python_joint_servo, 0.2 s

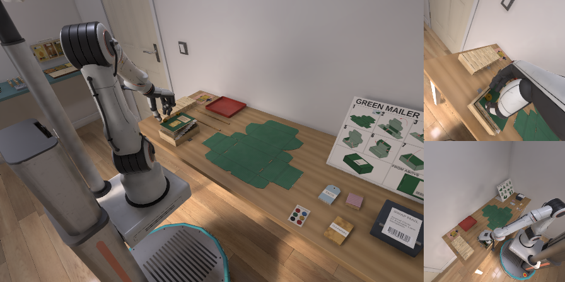R joints -49 -7 135 -53 30 60, 404 320 138, 0 0 -100, 95 31 0, 42, tips 21 35 176, 34 98 178, 9 99 178, -14 57 94, -30 56 85. Torso joints 477. Base. Camera -175 -634 749, 55 58 -60, 67 -74 -10
arm.servo_j([-0.854, -0.126, 2.364, -0.919, 0.518, 1.048])
arm.gripper.move(0.042)
arm.move_thumb(0.021, 0.035, 0.176)
arm.move_index(0.034, 0.098, 0.178)
arm.move_middle(0.009, 0.099, 0.178)
arm.move_ring(-0.014, 0.057, 0.094)
arm.move_little(-0.030, 0.056, 0.085)
torso.move(0.477)
base.move(0.000, 0.000, 0.000)

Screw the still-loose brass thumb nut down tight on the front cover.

arm.servo_j([-0.850, -0.116, 2.368, -0.933, 0.505, 1.069])
arm.move_thumb(0.021, 0.034, 0.176)
arm.move_index(0.034, 0.098, 0.177)
arm.move_ring(-0.014, 0.057, 0.093)
